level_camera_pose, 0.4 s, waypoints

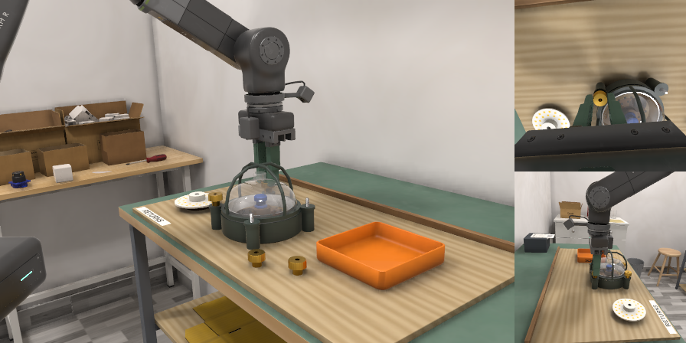R 8 220 831, 0 100 0, 56 0 -83, 23. Camera 298, -1 24 97, 100 5 0
R502555458500600500556500417023

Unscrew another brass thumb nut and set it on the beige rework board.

R502555458500600500600500498000
